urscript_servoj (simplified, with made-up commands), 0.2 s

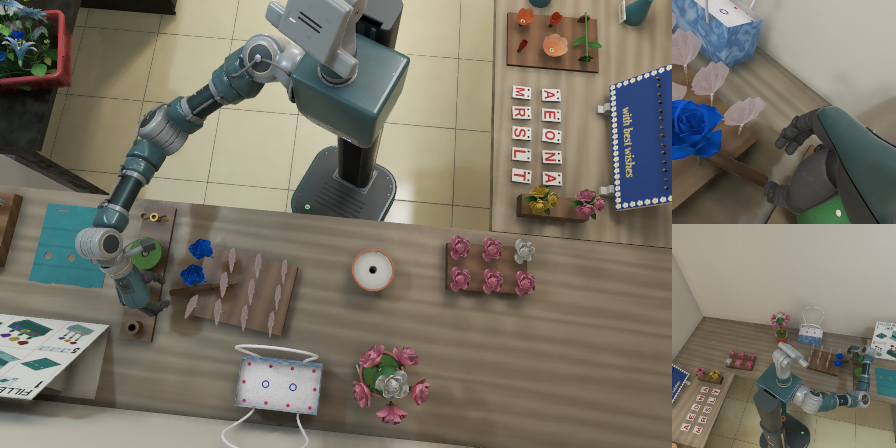R joints 54 39 -37 73 77 -75 -17, 643 -191 109, -14 16 -98, 79 61 -1, 40, tips 15 19 124, 24 74 126, 6 74 125, -10 40 66, -21 39 60. Torso joints 693. Base. Camera 495 241 1238, -19 -11 -97, -49 87 0
servoj([0.9398, 0.6722, -0.6469, 1.2796, 1.3394, -1.3094, -0.2997])
rq_move(148)
set_thumb([0.015, 0.019, 0.124])
set_index([0.024, 0.074, 0.126])
set_middle([0.006, 0.074, 0.125])
set_ring([-0.010, 0.040, 0.066])
set_little([-0.021, 0.039, 0.060])
set_torso([0.693])
set_base([0.000, 0.000, 0.0000])

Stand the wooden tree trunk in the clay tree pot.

servoj([0.9381, 0.6701, -0.6477, 1.2777, 1.3379, -1.3067, -0.3008])
rq_move(149)
